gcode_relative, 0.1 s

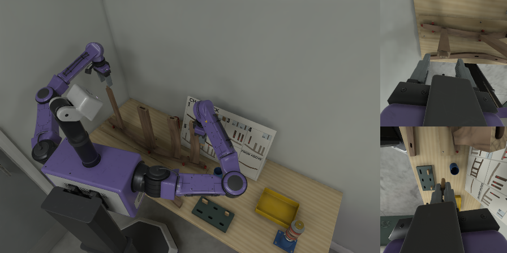R 394 -345 405, -2 0 -100, 99 -16 -2, 9. L 624 295 458, 0 0 -100, -39 -92 0, 58. Base. Camera -341 -524 1381, 62 20 -76, 28 -96 -3

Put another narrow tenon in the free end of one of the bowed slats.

T1 G91 G1 X15.7 Y12.0 Z19.1 A0.1 B0.0 C0.8 S0.0
